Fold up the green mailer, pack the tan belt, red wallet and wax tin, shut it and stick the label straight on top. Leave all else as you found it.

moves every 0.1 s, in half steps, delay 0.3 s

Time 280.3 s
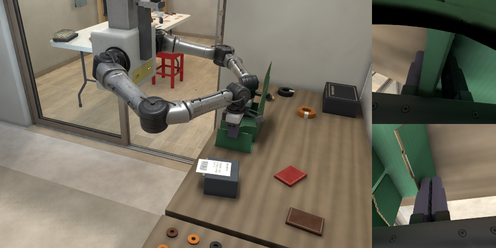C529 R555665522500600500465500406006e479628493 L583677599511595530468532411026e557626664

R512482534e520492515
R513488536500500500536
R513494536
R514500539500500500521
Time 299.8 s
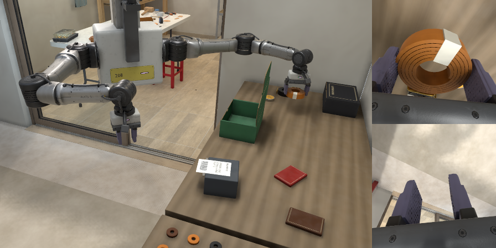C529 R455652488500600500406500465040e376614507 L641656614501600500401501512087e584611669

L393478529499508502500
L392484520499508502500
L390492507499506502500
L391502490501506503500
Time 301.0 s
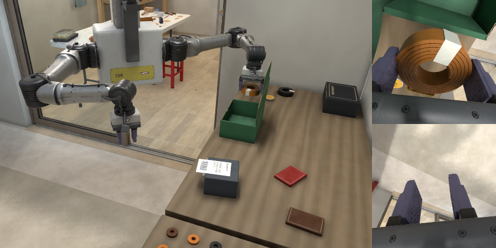C529 R455652488500600499406500465040e376614507 L585651603500600500404500527087e576608686

L467510411500506500500
L471508423500506500500
L478508442
L484504459498502499500
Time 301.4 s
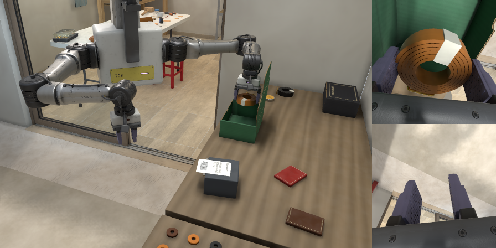C529 R455652488500600499406500465040e376614507 L577654581500600500405500531087e585612665

L493502478
hold
hold
hold
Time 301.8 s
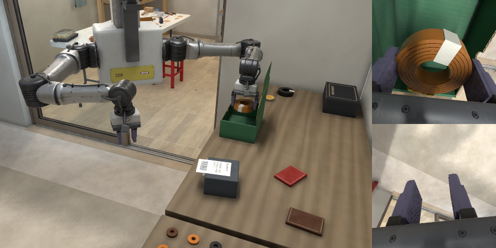C529 R455652488500600499406500465040e376614507 L573655570500600500406500534087e588614651

L500526500
L500552500
L500564500
L500564500
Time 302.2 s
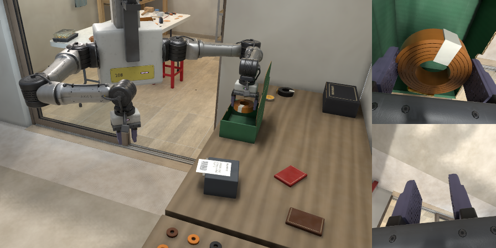C529 R455652488500600499406500465040e376614507 L573655570500600500406500534087e588614650

L500564500
L500560500
L500550500
L500538500500500500510
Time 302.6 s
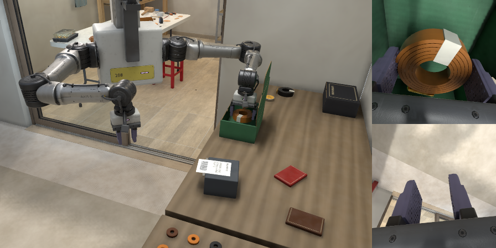C529 R455652488500600499406500465040e376614507 L573669570500600500406500534087e588617650

L500520500
hold
hold
hold
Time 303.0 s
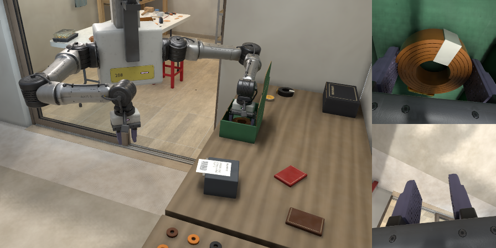C529 R455652488500600499406500465040e376614507 L572679570500600500406500534087e588619649

hold
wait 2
R459500507500496500540 L502462501
R418500517500490500540 L500422500
R394502519500488500540 L497406501
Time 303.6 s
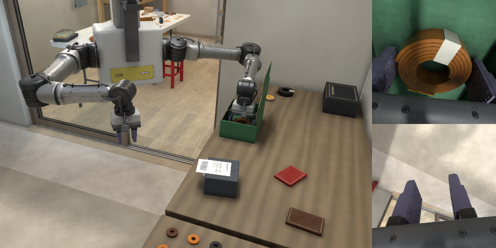C529 R455652488500600499406500465040e376614507 L572679570500600500406500534094e588619649

R396502520500490500540 L495412502
R401500519500490500537 L490424505
R401500519502488501500 L480438508
R399502518502488501500e407494542 L473460512
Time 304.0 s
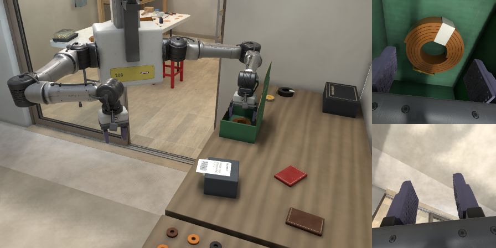C529 R442652491500600499408500460055e362615509 L572666570500600500406500534094e588617650

R398502520500490500500 L473478512
R399500518500490500500 L482492509
R401502519502490501500
R401502519501488503500 L500500500
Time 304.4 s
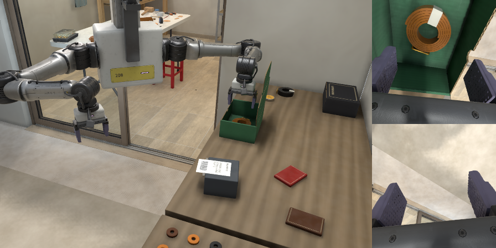C529 R421652494500600499412500453091e342615517 L569653571500600500406500534094e588614650

R401500519499488502500
R401500519500490500500
R403500518500490500500
R415502515500490500500
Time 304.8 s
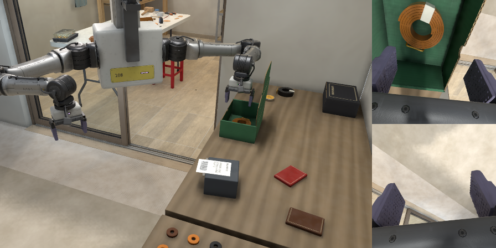C529 R399653498500600500416500446092e324614529 L567652572500600500406500534094e588614651

R428500513500492500500
R444500510500494500500
R459500507
R480502504
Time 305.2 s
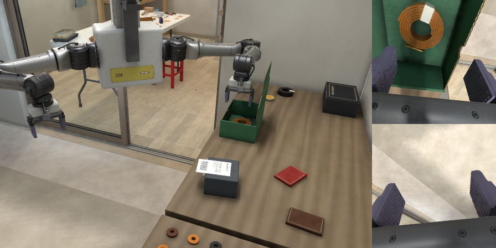C529 R379653502501600499420500440092e309614544 L567652572500600500406500534094e588614651

hold
R500500500
hold
hold
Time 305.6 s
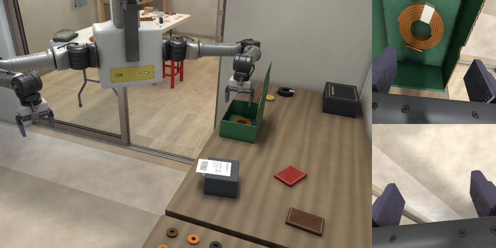C529 R370653503501600499422500438092e304613552 L567652572500600500406500534094e588614651

B500499504
B502498510
B503498517
R503500499500498500500 B504497525
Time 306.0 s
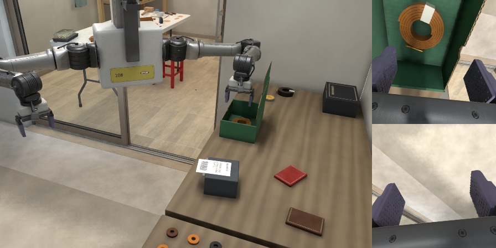C529 R370653503501600499422500438092e304613552 L567652572500600500406500534094e588614651

R503500499 B505495532
B507493539
B508492546
B509491552
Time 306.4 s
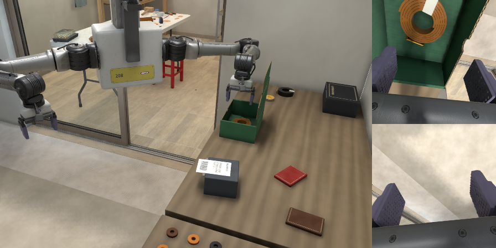C529 R375653499501600499425500434092e307613545 L569652577500600500404500530094e587614656

B510489557
B511487563
B511485568
B511483573
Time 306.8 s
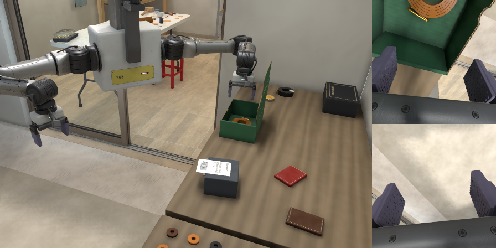C529 R391653488501600499435500424092e318613524 L572652590500600500401500517094e580614671

B512481576
B511479579
B510478582
B510476585
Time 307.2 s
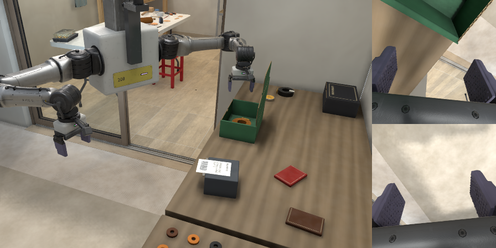C529 R416653475501600500451500413092e337613496 L574652611500600500400500497094e565614692

B508475587
B506474587
B505473587
B504473586
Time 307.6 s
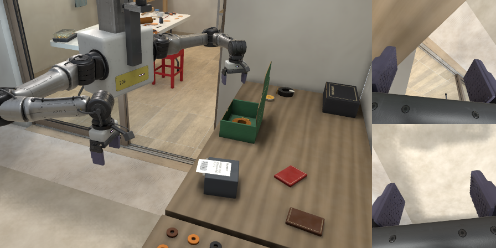C529 R446653466501600500473500404092e364613468 L567652635500600500404500474094e540614712

B502474586
B500475584
B498475582
B497476579
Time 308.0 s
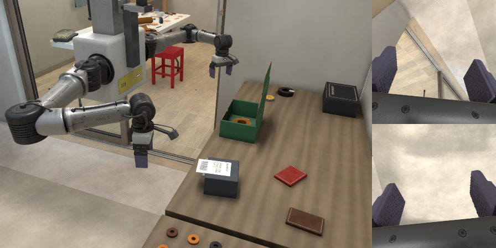C529 R477653465501600500498500400092e398613445 L551652659500600500413500450094e506614726

B496478576
B495480572
B494482567
B494484561
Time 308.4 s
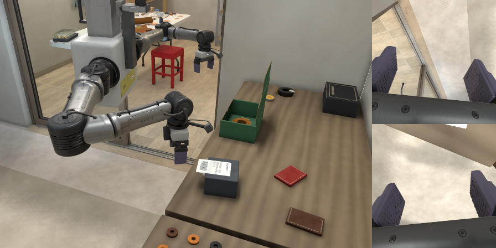C529 R504653472501600500522500402092e431613434 L529652678500600500428500431094e469614732

B494487556
B495489550
B495490544
B495492537
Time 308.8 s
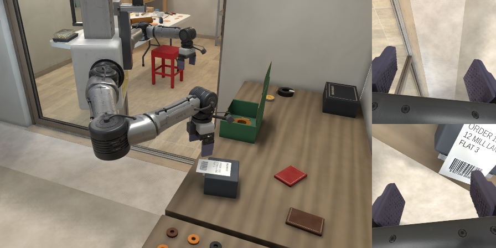C529 R522653483501600500541500409092e458613432 L506652690500600500443500418094e436614731

B496494531
R498500499 B497495523
B498496516
B499498508
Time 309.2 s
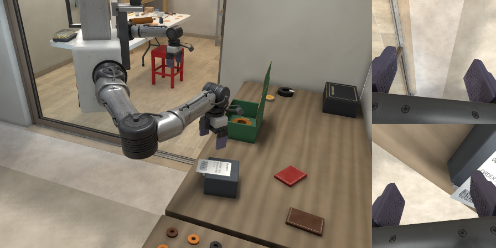C529 R532653493501600500553500415092e476613434 L489652697500600500454500411094e414614728

hold
hold
hold
hold
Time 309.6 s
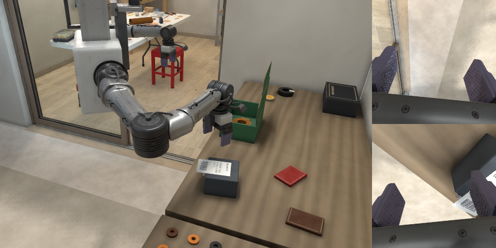C529 R536653497501600500557500418092e482613435 L482652698500600500459500409094e405614726

hold
hold
hold
R539502486
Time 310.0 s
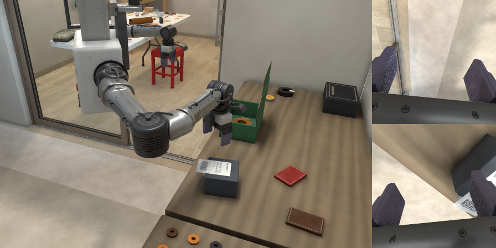C529 R536653497501600501557500418092e482613435 L482652699500600500459500409094e405614726

R579502472500498500500
R598502466
R599504464500496500500
R596504465
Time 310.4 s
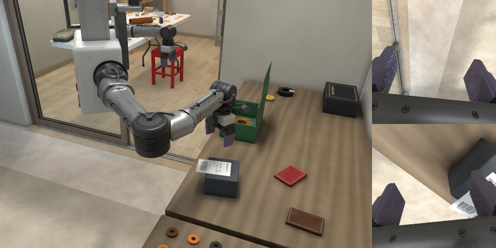C529 R540653496500600501557500418092e483613436 L482652699500600500459500409094e405614726

R596504465
R596504465499498497500
R599504464499496497500
R599502464e559498550
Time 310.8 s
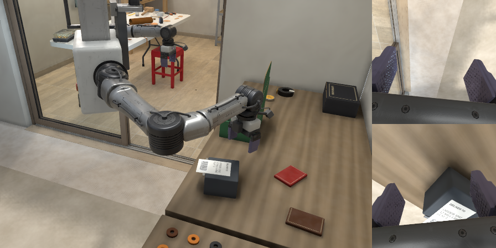C529 R561654489500600501559501419092e492615441 L482652699500600500459500409094e405614726

R596504465e560492554
R594512466499498497500
R587524468498496499500
R565538478
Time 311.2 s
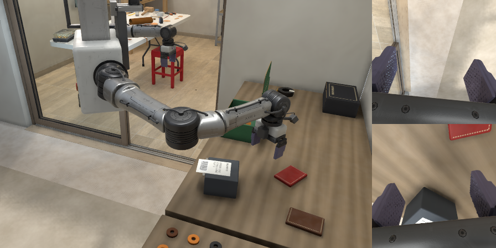C529 R581654481500600501560501420092e504616450 L482652699500600500459500409094e405614726

R541552486
R517554493
R506542496501498498500
R501522498
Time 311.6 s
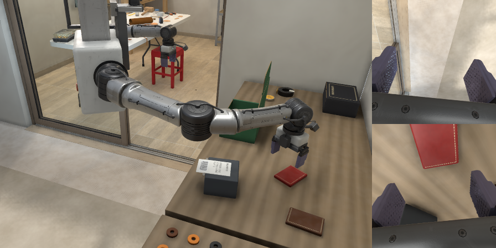C529 R597661476500600501562501421092e515616464 L482652699500600500459500409094e405614726

hold
hold
R500502500
hold
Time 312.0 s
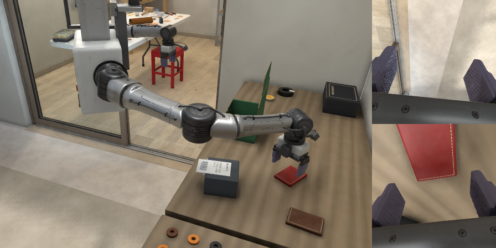C529 R598668475501600501563500422092e517620466 L482652699500600500459500409094e405614726

hold
R515522511
R529544520
R530554525
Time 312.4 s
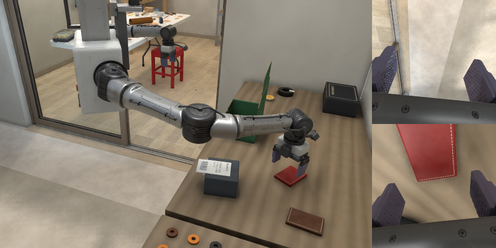C529 R598668475501600501562500422092e517620466 L482652699500600500459500409094e405614726

R523552518
R514546509498500499500
R506536502
R500520500
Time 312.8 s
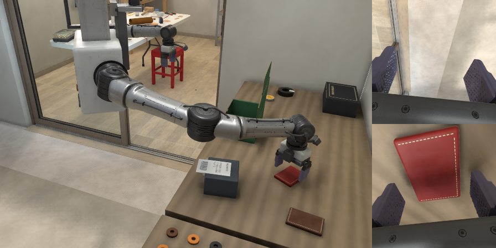C529 R603676479501600501563501422092e521623474 L482652699500600500459500409094e405614726

hold
hold
R500504500500500500472
hold
